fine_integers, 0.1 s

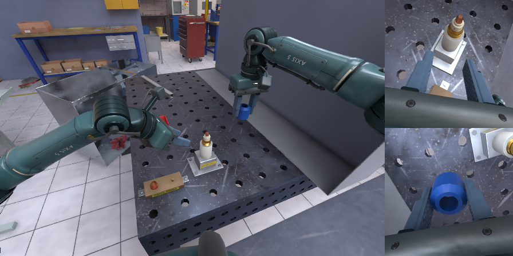R 576 -115 216, 0 0 -100, -37 93 1, 42. L 458 77 186, 49 -54 -68, -74 -67 0, 42. Base. Head 6 39. Camera 115 9 504, 77 8 -63, 10 -100 0
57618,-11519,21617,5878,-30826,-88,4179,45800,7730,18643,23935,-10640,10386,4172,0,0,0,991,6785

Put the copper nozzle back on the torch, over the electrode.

57612,-11529,21641,5877,-30829,-78,3072,42950,11384,15743,23663,-11018,10268,4172,0,-5,0,988,6784
